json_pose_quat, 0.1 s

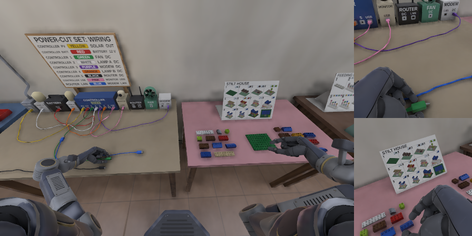R 359 -381 260, 45 56 -69, 78 -62 0, 9, tips 15 29 124, 15 64 126, 6 43 74, -10 40 66, -21 39 59. L 420 410 20, 4 -57 -82, -100 -7 0, 9, tips 15 -30 124, 16 -64 126, 6 -43 74, -10 -40 66, -21 -39 60. Base. Head 0 46. Camera 112 0 671, 70 0 -72, 0 -100 0
{"right": {"position": [0.359, -0.381, 0.260], "rotation": [0.170, -0.829, -0.399, -0.353], "gripper": 0.009, "thumb": [0.015, 0.029, 0.124], "index": [0.015, 0.064, 0.126], "middle": [0.006, 0.043, 0.074], "ring": [-0.010, 0.040, 0.066], "little": [-0.021, 0.039, 0.059]}, "left": {"position": [0.420, 0.410, 0.020], "rotation": [0.206, 0.699, -0.649, 0.220], "gripper": 0.009, "thumb": [0.015, -0.030, 0.124], "index": [0.016, -0.064, 0.126], "middle": [0.006, -0.043, 0.074], "ring": [-0.010, -0.040, 0.066], "little": [-0.021, -0.039, 0.060]}, "base": [0.000, 0.000, 0.000], "head": [-0.001, 0.799]}

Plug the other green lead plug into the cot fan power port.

{"right": {"gripper": 0.010, "thumb": [0.016, 0.029, 0.124]}, "left": {"position": [0.419, 0.410, 0.016], "rotation": [0.207, 0.698, -0.650, 0.220], "index": [0.015, -0.063, 0.126], "middle": [0.006, -0.044, 0.073]}}
